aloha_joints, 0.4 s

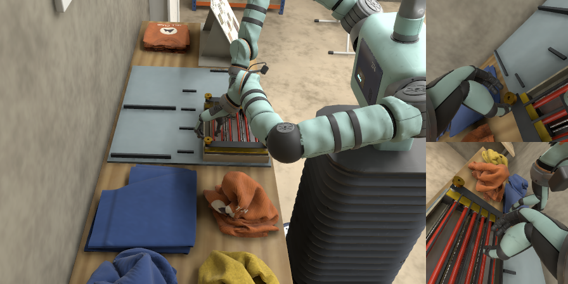R joints 117 52 -137 113 44 4 53, 445 -113 110, 1 1 -100, 35 94 2, 30, tips 13 18 105, 20 61 105, 6 60 106. L joints 80 28 -76 94 73 -105 127, 525 1 110, 0 0 -100, -99 -16 0, 30, tips 13 -18 105, 20 -60 106, 5 -61 106. Torso joints 260. Base. Camera 563 979 927, -4 -75 -66, -100 1 5
[1.390, 0.484, -1.324, 1.641, 1.268, -1.828, 2.214, 0.37, 0.013, -0.018, 0.105, 0.020, -0.060, 0.106, 0.005, -0.061, 0.106, 2.039, 0.914, -2.394, 1.972, 0.773, 0.065, 0.922, 0.38, 0.013, 0.018, 0.105, 0.020, 0.061, 0.105, 0.006, 0.060, 0.106, 0.260, 0.000, 0.000, 0.000]

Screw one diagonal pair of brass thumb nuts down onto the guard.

[1.392, 0.467, -1.325, 1.619, 1.268, -1.828, 2.218, 0.37, 0.013, -0.018, 0.105, 0.020, -0.060, 0.106, 0.005, -0.061, 0.106, 2.117, 0.840, -2.561, 1.897, 0.467, 0.426, 0.836, 0.37, 0.013, 0.018, 0.105, 0.020, 0.061, 0.105, 0.006, 0.060, 0.106, 0.259, 0.000, 0.000, 0.000]
